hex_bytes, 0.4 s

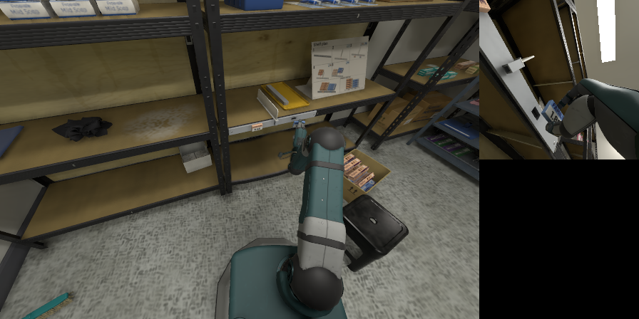R 316 518 705, 22 0 98, 2 -100 -1, 18, tips 15 24 125, 15 67 125, 7 45 63. Base. Head 1 49. Camera 1129, 0 75 66, 100 0 0

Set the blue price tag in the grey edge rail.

8EF80A96D7E98D88AEF95800800800800800800800800800800800800800800
